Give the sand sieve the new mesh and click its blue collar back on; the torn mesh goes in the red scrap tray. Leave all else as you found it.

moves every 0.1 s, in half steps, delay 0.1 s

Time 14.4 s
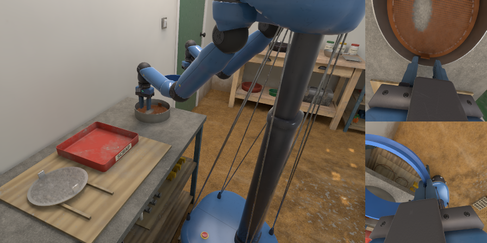C530 R518638640500600500592500540006e567599579 L455654554500600500592500460036e504598492

hold
L500506500
L500514500
L498526501
L499538503
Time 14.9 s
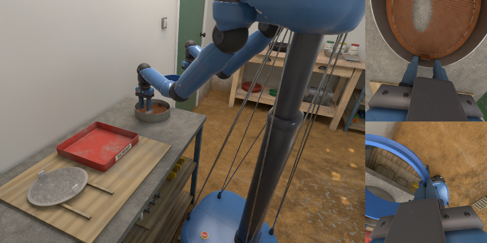C530 R518638640500600500592500540006e567599579 L455656555500600500592500460036e504598492

L500546500
L500548500
L500540500
L500528500
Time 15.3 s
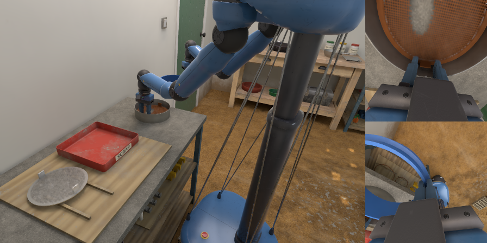C530 R518638640500600500592500540006e567599579 L455664555500600500592500460036e504598492

L502516499
L502508499
hold
hold
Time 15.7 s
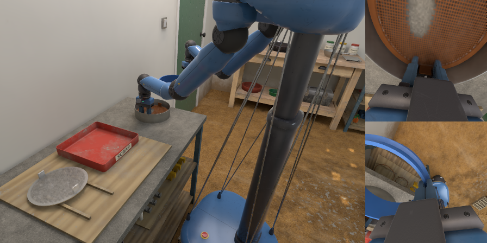C530 R518638640500600500592500540006e567599579 L455670555500600500592500460036e503597493

L499498498499500498464
hold
hold
L502500499
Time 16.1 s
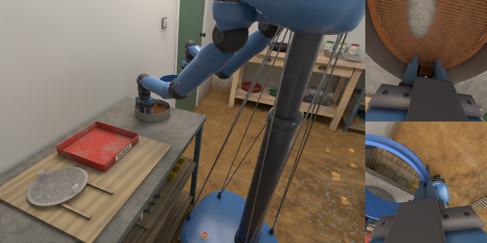C530 R518638640500600500592500540006e567599579 L455670555501600500592499460035e503596493

hold
hold
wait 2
L500488500
L502474499
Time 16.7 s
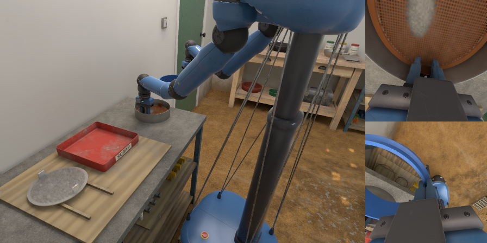C530 R518638640500600500592500540006e567599579 L455670555501600500592499460025e503597493

L500458500
L500446500
L499436498
L500434494500498500500
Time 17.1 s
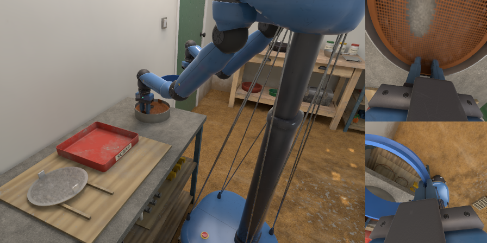C530 R518638640500600500592500540006e567599579 L455662555500600500592499460025e504598492

L495446483500494500500
L490466470500492500500
L484484450500486500500
L479494433500482500500
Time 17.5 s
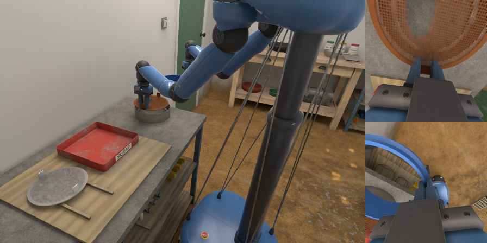C530 R518638640500600500592500540006e567599579 L454651552500600500593500463025e504599490

L474500416500478500500
L470500406500474500500
L468500403500472500500
L468500403500472500500
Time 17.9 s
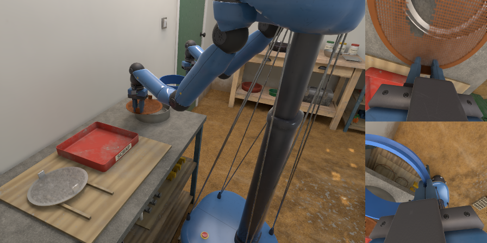C530 R518638640500600500592500540006e567599579 L448650534500600500598500480025e505605480

L468500403500474500500
L468500403500474500500
L470502402500474500500
L468502403500474500500
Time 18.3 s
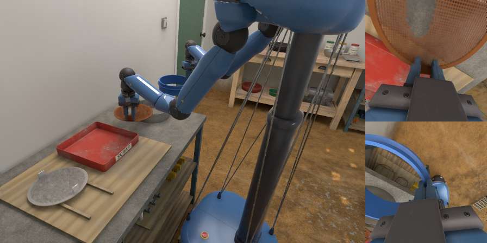C530 R518638640500600500592500540006e567599579 L440650512500600500600500501025e505609469

L468502403500472500500
L469502405500472500500
L469504405500474500500
L468504403500474500500
